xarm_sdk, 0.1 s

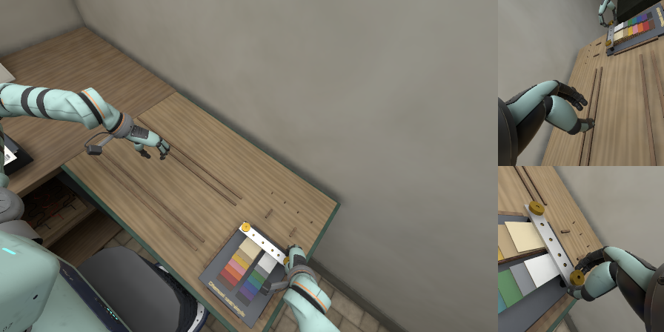R 433 -286 922, -1 -1 -100, 94 33 -1, 29, tips 12 20 104, 20 61 105, 5 61 105. L 402 198 1021, 0 0 -100, -70 71 0, 25, tips 13 -21 104, 20 -58 105, 5 -58 105. Base. Camera 242 -193 1599, 47 24 -85, 61 -79 11
right.set_servo_cartesian([433.1, -285.8, 922.2, -179.3, 0.3, 109.3])
right.set_gripper_position(301)
right.move_thumb(11.8, 19.5, 104.1)
right.move_index(19.8, 60.8, 105.2)
right.move_middle(5.1, 60.5, 105.0)
left.set_servo_cartesian([401.8, 197.7, 1021.0, -180.0, -0.1, -135.2])
left.set_gripper_position(262)
left.move_thumb(12.6, -20.9, 104.1)
left.move_index(19.7, -58.4, 105.2)
left.move_middle(5.5, -58.3, 105.3)
base.move(0.0, 0.0, 0.0)

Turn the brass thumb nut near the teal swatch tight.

right.set_servo_cartesian([434.4, -286.9, 922.7, -179.4, -0.2, 130.8])
right.set_gripper_position(314)
right.move_thumb(12.8, 18.0, 104.2)
right.move_index(19.9, 60.4, 105.3)
right.move_middle(5.1, 60.6, 105.0)
left.set_servo_cartesian([402.4, 198.1, 1020.8, -180.0, -0.1, -135.2])
left.set_gripper_position(263)
left.move_thumb(12.5, -21.0, 104.1)
left.move_middle(5.4, -58.3, 105.3)
